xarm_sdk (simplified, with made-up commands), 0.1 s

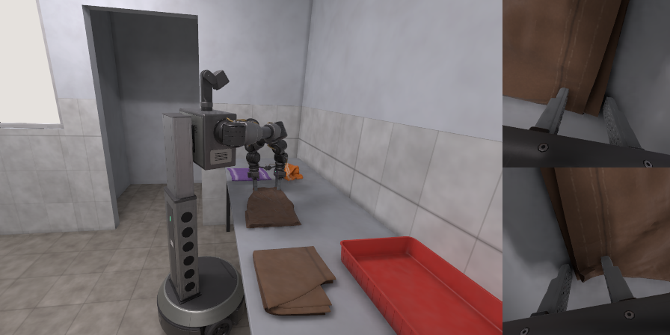R 399 12 18, 2 -17 -99, -42 -90 14, 40. L 539 -51 20, -14 -9 -99, 41 90 -14, 46. Base. Camera -477 -1204 638, 54 79 -30, 83 -55 4
right.set_servo_cartesian([399.4, 12.5, 18.5, 171.8, -5.0, -24.3])
right.set_gripper_position(306)
left.set_servo_cartesian([539.2, -51.4, 19.6, -171.6, -5.1, 154.8])
left.set_gripper_position(359)
base.move(0.0, 0.0, 0.0)

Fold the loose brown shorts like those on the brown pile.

right.set_servo_cartesian([399.3, 12.3, 15.9, 171.9, -5.0, -24.3])
left.set_servo_cartesian([539.5, -51.6, 17.1, -172.1, -5.0, 154.9])
left.set_gripper_position(358)
base.move(-0.1, 0.0, 0.0)
